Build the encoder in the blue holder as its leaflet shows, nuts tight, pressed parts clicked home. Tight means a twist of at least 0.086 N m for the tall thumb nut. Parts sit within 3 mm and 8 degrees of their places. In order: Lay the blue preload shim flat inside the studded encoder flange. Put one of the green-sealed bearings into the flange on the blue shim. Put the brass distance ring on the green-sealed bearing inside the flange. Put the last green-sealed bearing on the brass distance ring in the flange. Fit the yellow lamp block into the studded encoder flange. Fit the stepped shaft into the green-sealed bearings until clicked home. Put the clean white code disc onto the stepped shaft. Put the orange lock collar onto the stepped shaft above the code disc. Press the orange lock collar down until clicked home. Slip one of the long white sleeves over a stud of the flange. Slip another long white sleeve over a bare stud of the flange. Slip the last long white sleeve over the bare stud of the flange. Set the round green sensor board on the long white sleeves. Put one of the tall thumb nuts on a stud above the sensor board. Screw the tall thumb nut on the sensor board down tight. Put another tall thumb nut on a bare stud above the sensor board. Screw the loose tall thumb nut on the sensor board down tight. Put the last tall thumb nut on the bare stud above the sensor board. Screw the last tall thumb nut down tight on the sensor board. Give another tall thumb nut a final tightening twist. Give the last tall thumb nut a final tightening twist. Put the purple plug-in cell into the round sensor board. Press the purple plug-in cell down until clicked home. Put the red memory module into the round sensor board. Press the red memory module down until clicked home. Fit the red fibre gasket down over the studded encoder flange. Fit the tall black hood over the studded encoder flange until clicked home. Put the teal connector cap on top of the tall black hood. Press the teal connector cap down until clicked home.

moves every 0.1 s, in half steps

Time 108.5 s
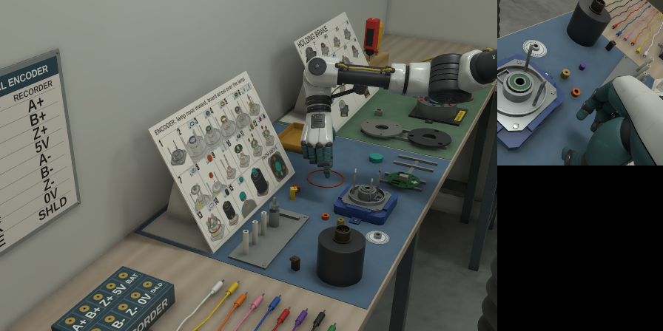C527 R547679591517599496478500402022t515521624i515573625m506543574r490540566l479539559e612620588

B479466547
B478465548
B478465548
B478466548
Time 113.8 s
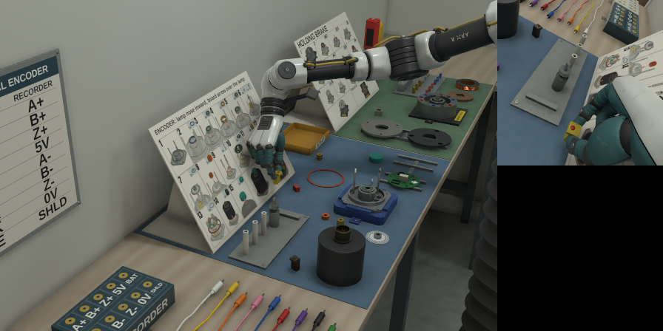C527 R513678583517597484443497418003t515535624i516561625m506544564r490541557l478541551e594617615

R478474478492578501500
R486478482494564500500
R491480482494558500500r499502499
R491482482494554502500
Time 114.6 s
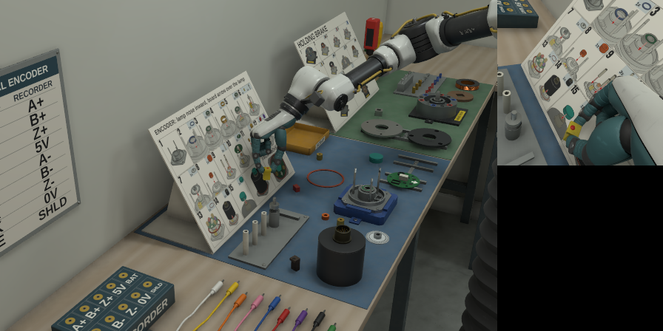C527 R509671575497595470402491483003t515535624i516561625m506545563r490543556l478542551e606609628

R501482476496554501500
R504480473495560504500
R505478470496564506500
R508476467496570506500
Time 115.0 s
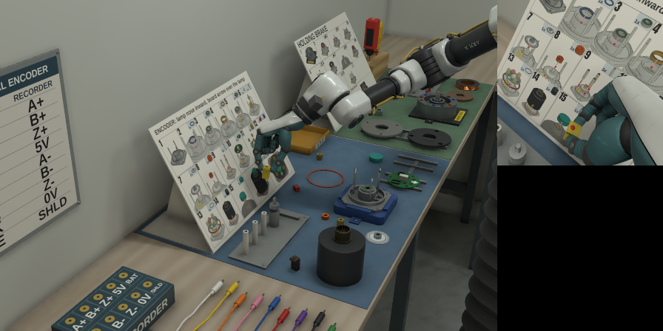C527 R509667570481594472404489526003t515535624i516561625m506545563r490543556l478542551e611624621

R513476462497574508500
R517476457499578507500
R523476454499578507500
R523478456500568504500
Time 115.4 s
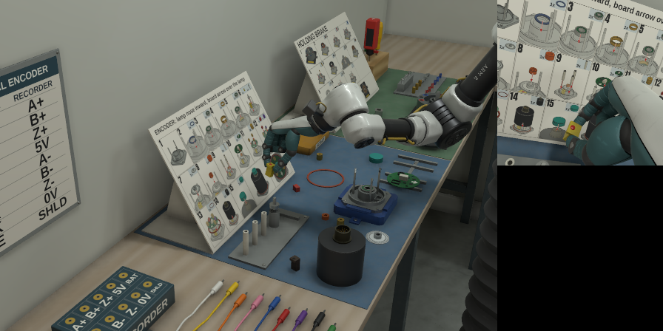C527 R512662562464592484432486572003t515535624i516561625m506545563r490543556l478542551e614648590

R520484464501554504500
R512490476501534502500
R506496489500516500500
hold
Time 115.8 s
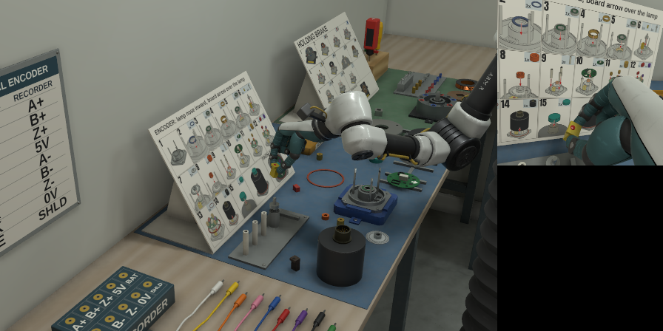C527 R514661559461592493449485585003t515535624i516561625m506545563r490543556l478542551e614653571

R503498501
hold
hold
B502504495
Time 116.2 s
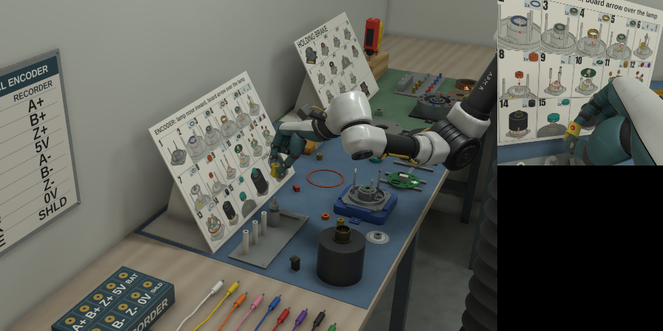C527 R514661559461592493449485585003t515535624i516561625m506545563r490543556l478542551e614653571

B505510487
B508517477
B511524467
B514530458
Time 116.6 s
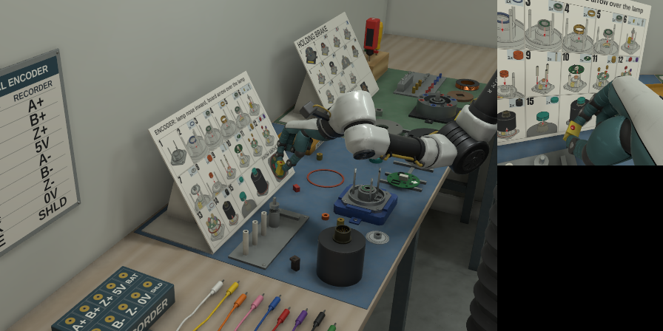C527 R518661562460592495454485588003t515535624i516561625m506545563r490543556l478542551e618653566

B517536450
B520542442
B524547435
B526550431
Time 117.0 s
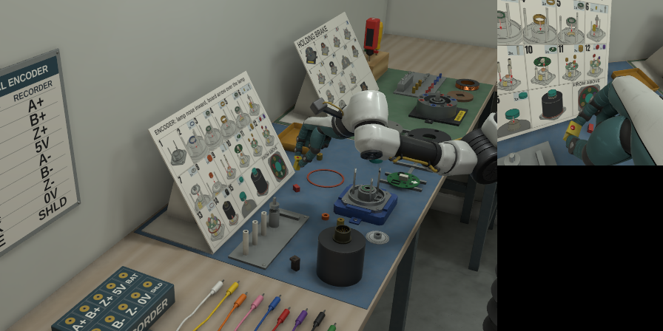C527 R529660567460592503472485595003t515535624i516561625m506545563r490543556l478542551e627653555

B527553426
B528555423
B530557419
B531558418
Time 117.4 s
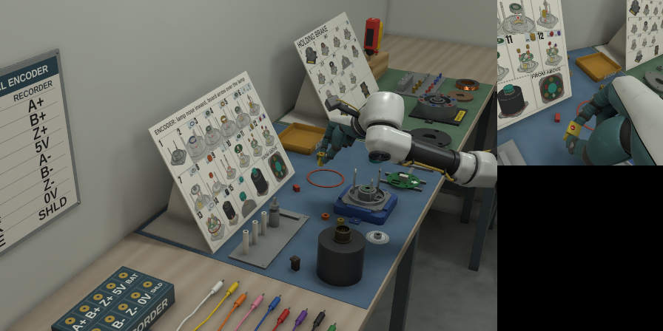C527 R543661572462592512495485599003t515535624i516561625m506545563r490543556l478542551e635653538

B531558418
B530558419
B529555423
B528554425
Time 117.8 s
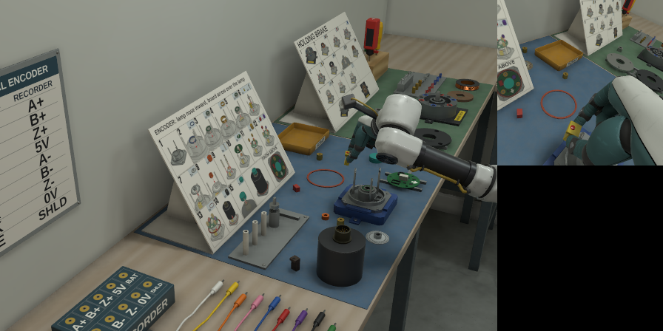C527 R558661572466592521519485597003t515535624i516561625m506545563r490543556l478542551e640653517

B525549430
B523546435
B521541442
B518537449
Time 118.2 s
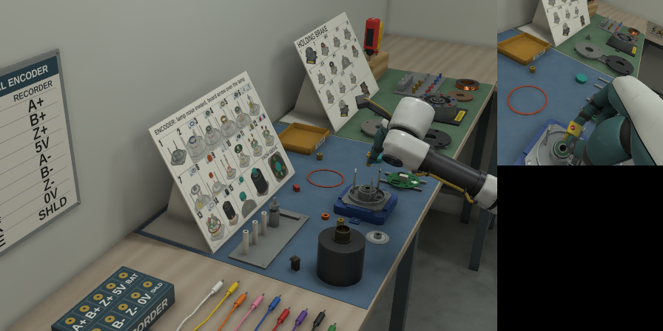C527 R570661571470592527536485592003t515535624i516561625m506545563r490543556l478542551e640653501

B515530458
B511524467
B508517477
B505511486
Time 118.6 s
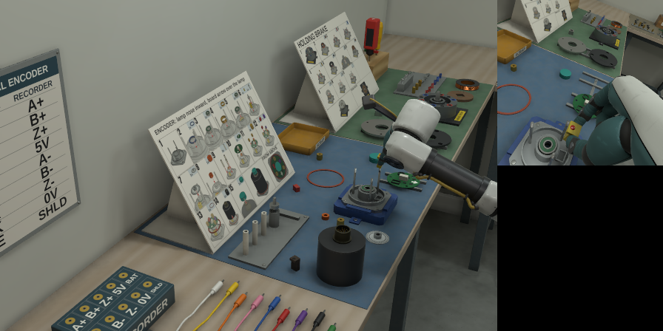C527 R575661569473592529544485588003t515535624i516561625m506545563r490543556l478542551e639653492

hold
hold
R507516505500502500500 B500500500
R511536508
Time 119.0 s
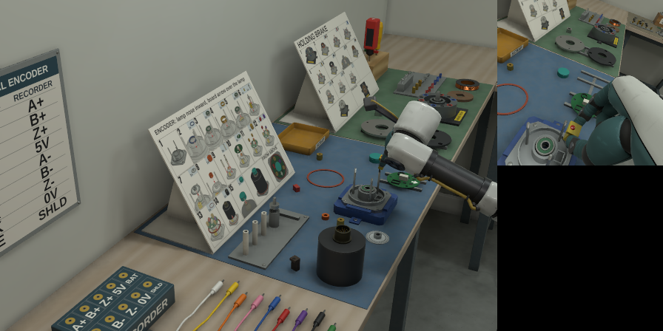C527 R577664570473592529546485588003t515535624i516561625m506545563r490543556l478542551e639653491

R509560506
R506570503502502500500
R504566501
R502550500
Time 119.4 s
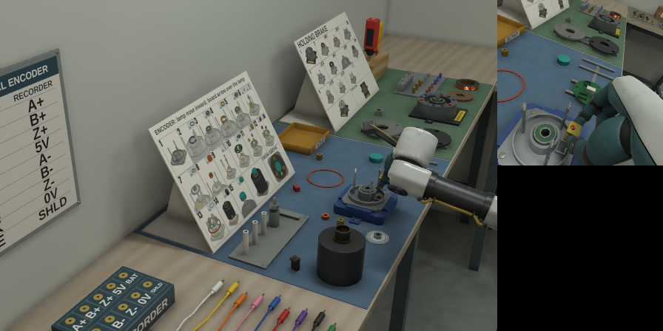C527 R578677571474592530546485587003t515535624i516561625m506545563r490543556l478542551e642654488

R500526498
R500508498
hold
R500496498
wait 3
R500496500
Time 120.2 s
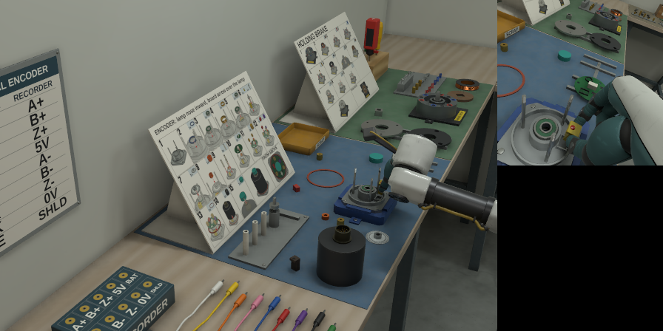C527 R578680571473592530546485587003t515535624i516561625m506545563r490543556l478542551e643654487

hold
R498496500
hold
hold
hold
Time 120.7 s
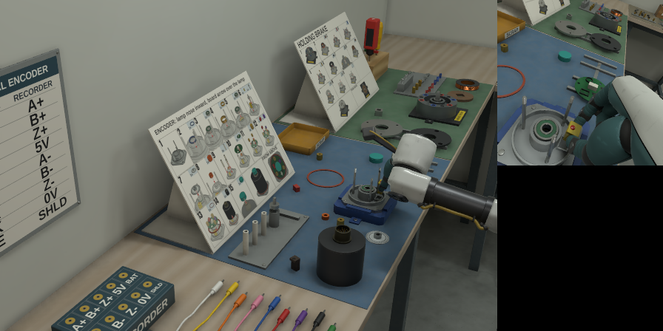C527 R578680572473592530546485587003t515535624i516561625m506545563r490543556l478542551e643654488

R498500498
R496504497
R494504497500502500500
R494504497t500512496i502488496
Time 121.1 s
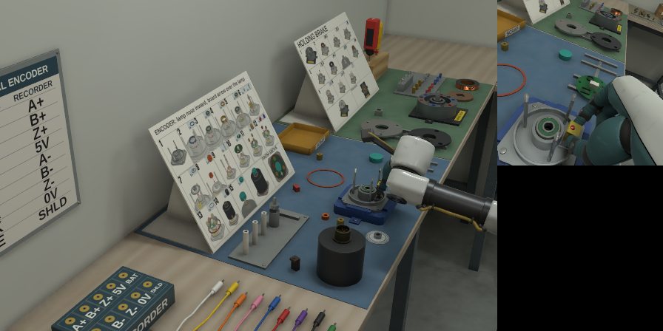C527 R577681571474592531547485587003t515535624i516561625m506545563r490543556l478542551e642654487

R496504497
R498506498500500502500
R498504498
R501504496
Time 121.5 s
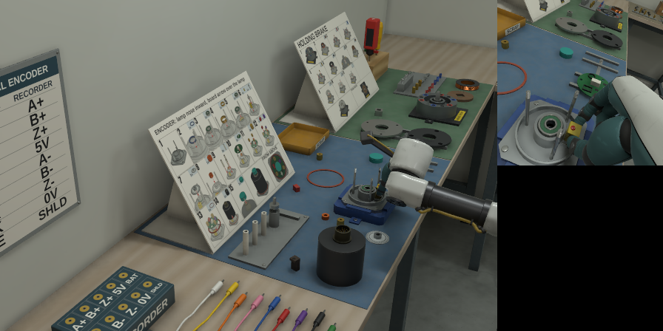C527 R577682571473591530547485587003t514535624i516561625m506545563r490543556l478542551e641655487

R501500494
R501498492
R501496492
R501498494498500498500
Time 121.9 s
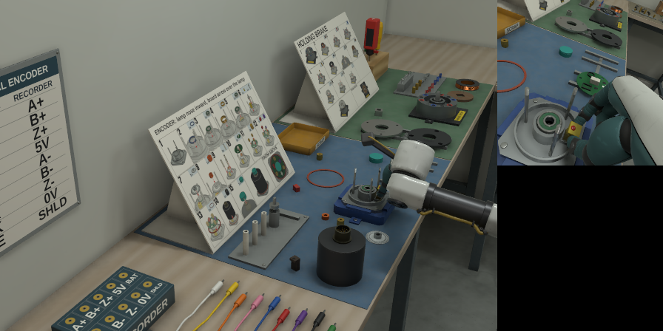C527 R577683570473591530547485587003t514535624i516561625m506545563r490543556l478542551e642655486

R500498500487500494500
R495498507474500487500t503512496
R492498511468500484500
R492498511470500487500
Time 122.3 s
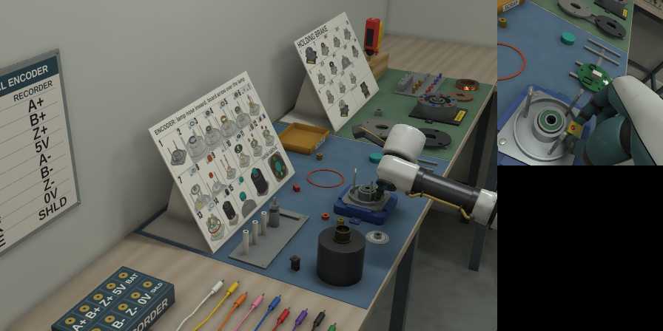C527 R577683571480597517547495588003t515535624i516561625m506545563r490543556l478542551e637652491

R495500505479500490500
R498500502
R500502498
R500500498
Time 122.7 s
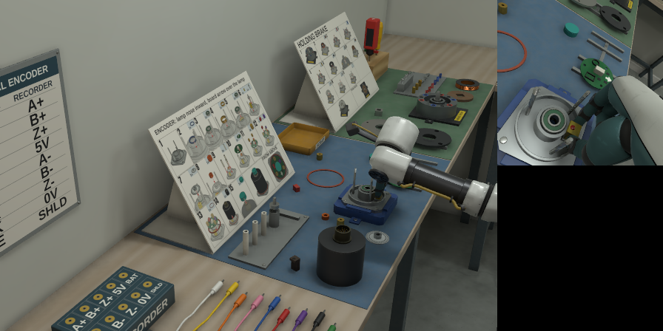C527 R576684572484598507547501588003t515535624i516561625m506545563r490543556l478542551e633651495

hold
R498498500
hold
hold
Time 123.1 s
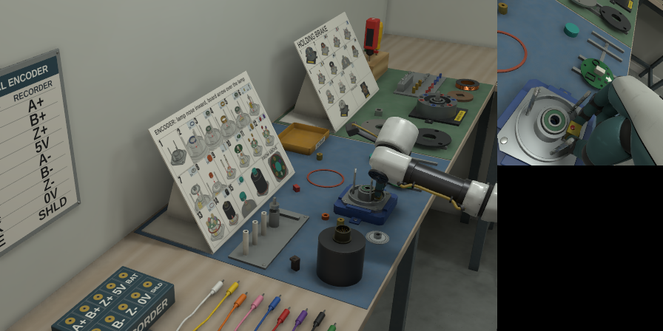C527 R576684572484598508547501588003t515535624i516561625m506545563r490543556l478542551e633651495

R500498498
Rt500506498i501494498
Rt499500500i500499500
Rt500498500i500502500
Rt500496500i500504500
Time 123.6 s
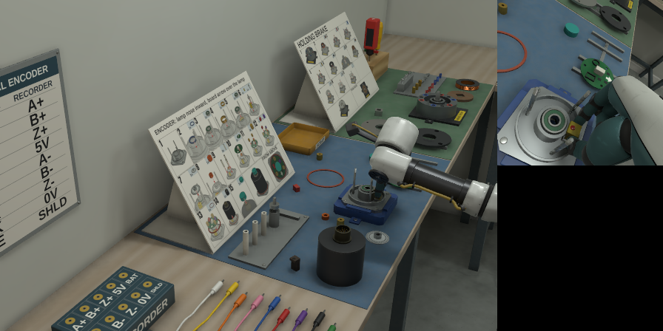C527 R576684572484598508547501588005t515533624i516562625m506545563r490543556l478542551e633651495

Ri500504500
hold
Rt500497500m500499505r500498504l501498502
Rt500497500i499501500m500498507r500499503l501497503
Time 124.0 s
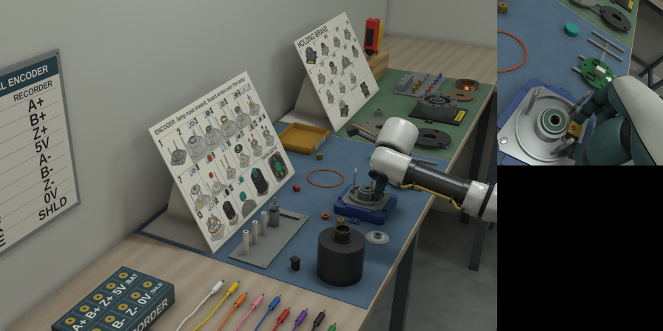C527 R576685572484598508547501588010t515530624i516566625m506544564r490543557l478541551e633651495

R501490496m500498505r500498507l500499504
R505482495t500498500i499501500m500500505r500500504l500499503
R505472495t500498501m500501505r500500504
R503460496m500501504r500500502l501500502
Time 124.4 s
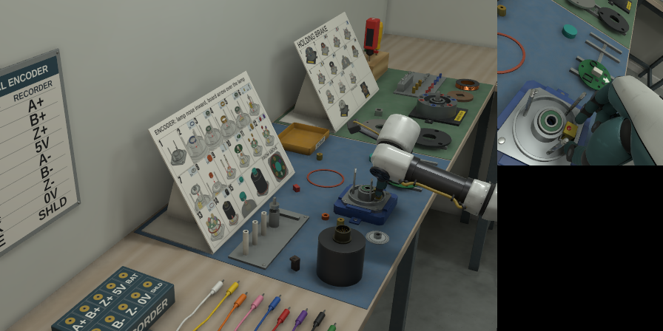C527 R577682572484598508547501588013t515527624i515567625m506543572r490541563l478539556e634651495

R498442498r500500502l501500502
R496430497m500500501r500500502
R487434496500494500500l500500502
R473452491498486498500r500499501
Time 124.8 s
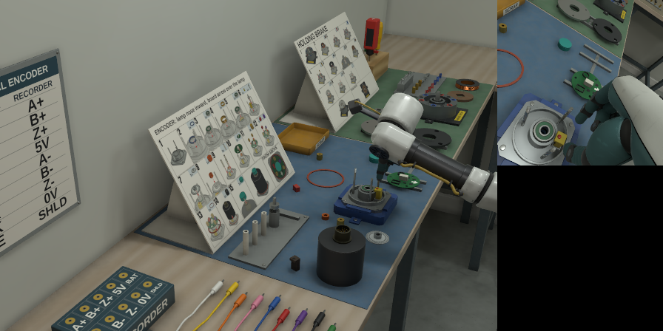C527 R575669572484598508545501589015t515526625i515567625m506543574r490541565l479539558e632649498

R452474485499478496500r500499501l500500502
R427490479499466494500
R397500472497454491500
R376504466498444489500
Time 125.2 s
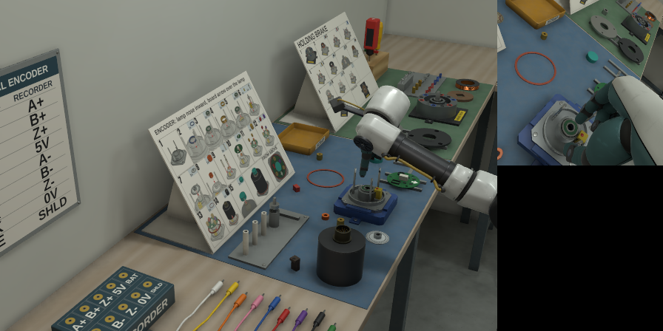C527 R561667568487599502523501597015t515526625i515567625m506543574r490540566l478539560e620647495

R363504461500438490500
R359504459502434490500
R363502461502436490500
R371502463503438492500
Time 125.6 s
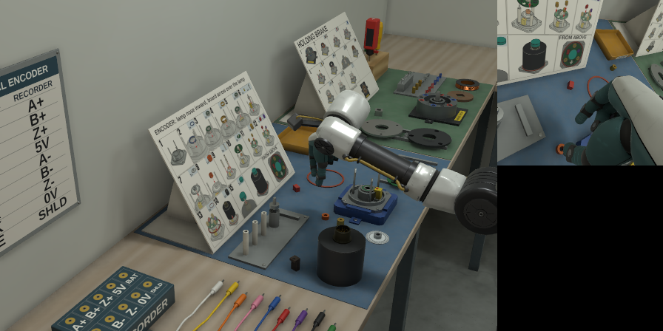C527 R533668560496600498478501598015t515526625i515567625m506543574r490540566l478539560e602641489

R390502466503448494500
R415504473503460496500
R444508482503474496500
R470518488502484498500
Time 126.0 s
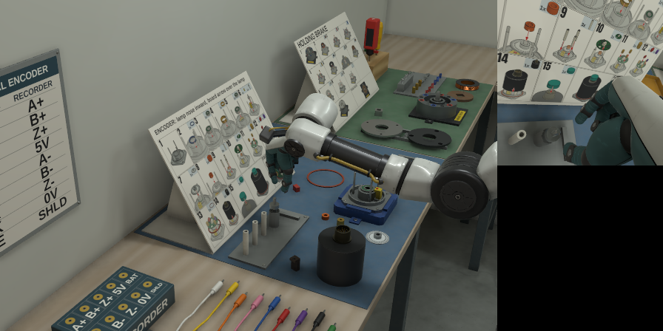C527 R514670555501600499450501587015t515526625i515567625m506543574r490540566l478539560e591632487

R487518494
R496510497
hold
hold
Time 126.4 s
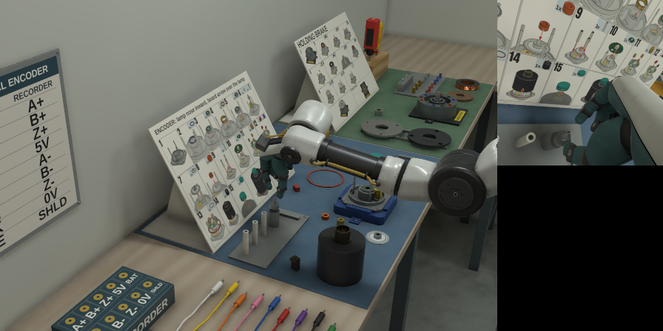C527 R512673554501600500448500585015t515526625i515567625m506543574r490540566l478539560e590632487

hold
R505506497500500502500
R505516497
R505522497
R502522498
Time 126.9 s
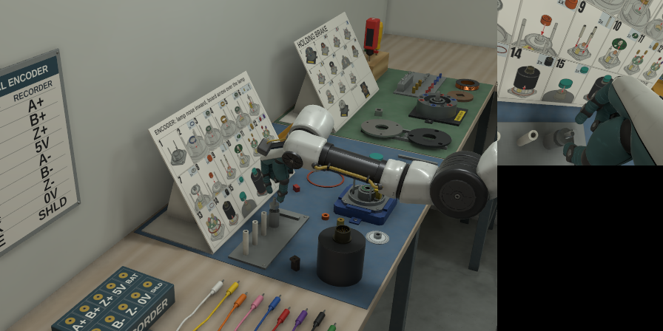C527 R513676554500600500448500585015t515526625i515567625m506543574r490540566l478539560e591633487

R502518498
R500510498
hold
hold
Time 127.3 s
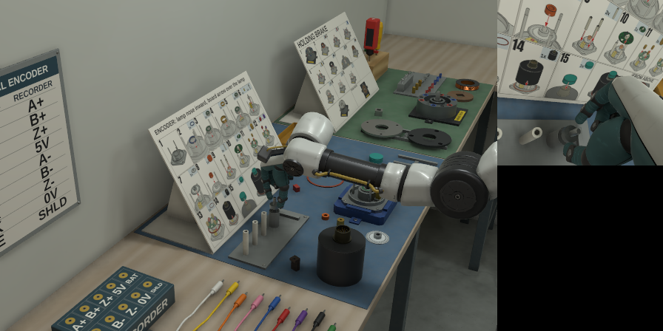C527 R513679554500600500448500585015t515526625i515567625m506543574r490540566l478539560e591633487

hold
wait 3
Rt500506500i500496501
hold
Rt500506500i500495500
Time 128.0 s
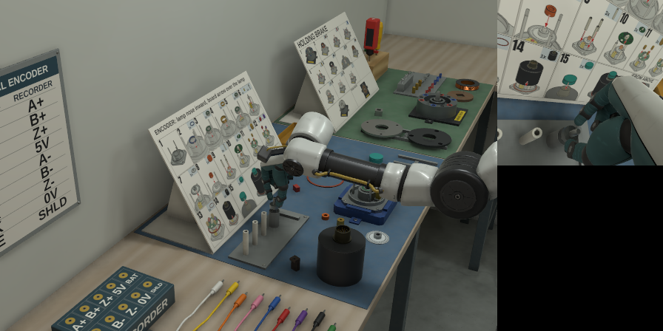C527 R513679554500600500448500585008t515531625i515564626m506543574r490540566l478539560e591633487

Rt500506500i501492500
Rt500505500
Rt500506500i501493500
Rt500506499i501493499
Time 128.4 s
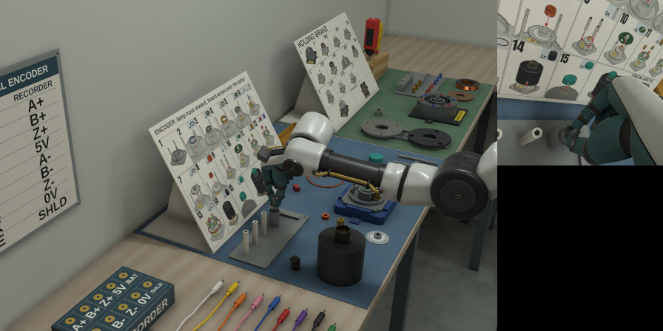C527 R513679554500600500448500585000t515536625i516557626m506543574r490540566l478539560e591633487

Rt500502499
Rt501505498i501493498r500500499l501500499
Rt501510496i502490496m500500497r500500497l501500497
hold
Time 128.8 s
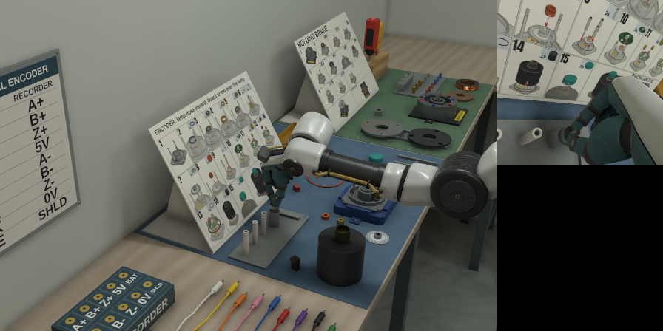C527 R513679554500600500448500585000t515537624i516555626m506543572r490540564l479539558e591633487

Rm500500497r500500497l501500497
R503488496m500500497r500500497l501500497
R503472496t501509498m500500497
R501458496i501490497m500500497r500500497l500500498
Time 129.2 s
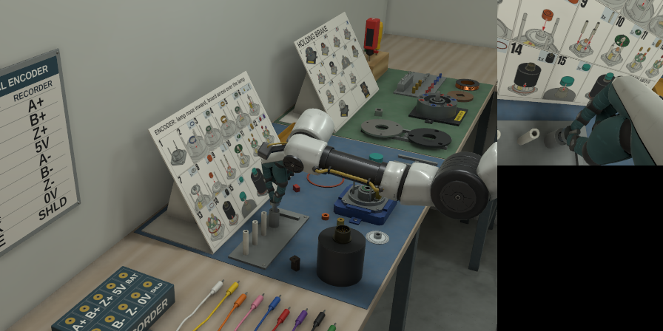C527 R513676554500600500448500585000t515537624i517555626m506543569r490540561l479539555e591633487

R501450496m500500497r500501497l500500498
R502444498
R504444499t501510497m500500497r500501498l500501498
R512450502
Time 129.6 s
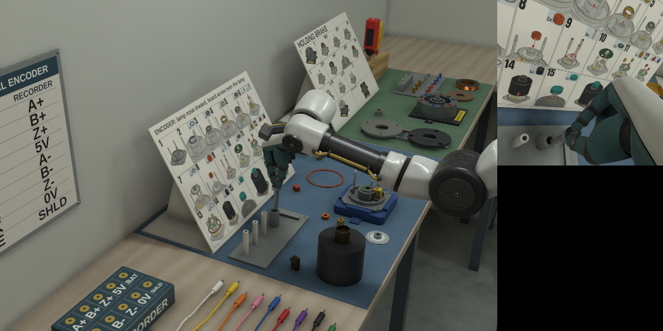C527 R513666554500600500448500585000t515537625i516555626m507543565r490541558l479540552e591632487

R525460507t502510497m500501498r500501498
R546474516
R569486524m500501498l500501499
R592492533r499501499
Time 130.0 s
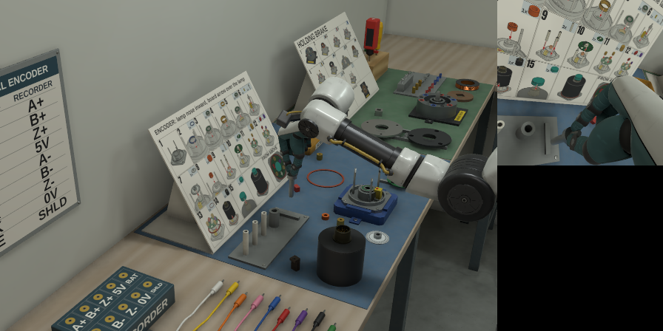C527 R522662558500600500448500585000t515537625i516555626m507545564r490542557l478540552e596636490

R611494540
R622494544500498500500
R628492547
R622492546
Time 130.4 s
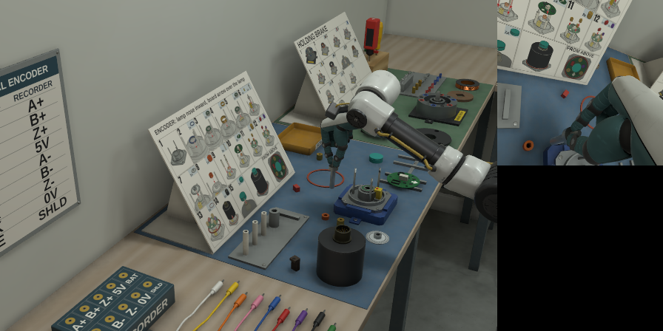C527 R549661569499600500447500585000t515537625i516555626m507545563r490542556l478541551e617643500

R612494542
R594496533
R569498522
R544504514
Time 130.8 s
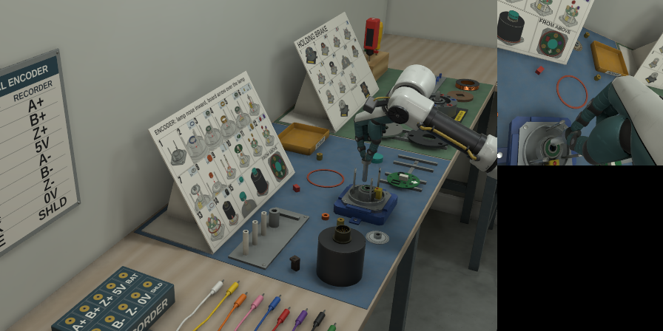C527 R566661575500600500447500585000t515537625i516555626m507545563r490542556l478541551e640642511

R525514508
R512516502
hold
hold
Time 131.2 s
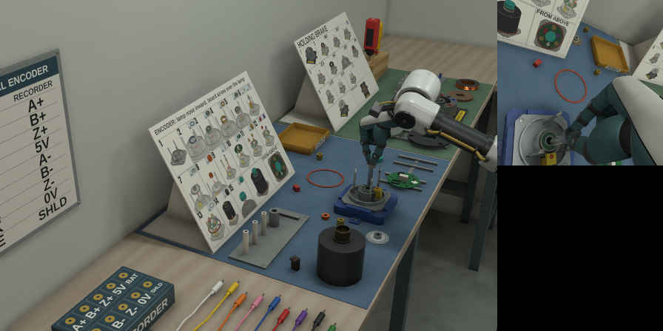C527 R569664577500600500447500585000t515537625i516555626m507545563r490542556l478541551e646641512

hold
R496500497504502499500
R492504497507502497500
R492506497
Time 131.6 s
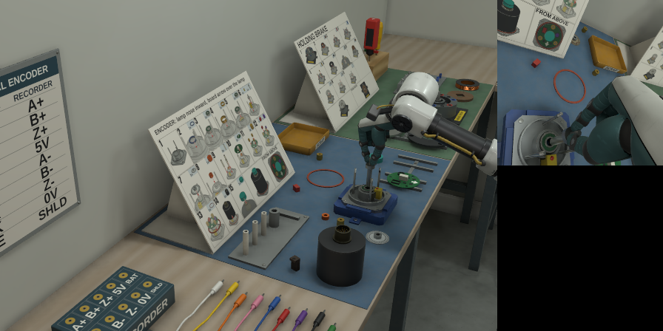C527 R569665577501600502448499585000t515537625i516555626m507545563r490542556l478541551e644643510

R496506497502500498500
R500508498
R501508496
R500508498
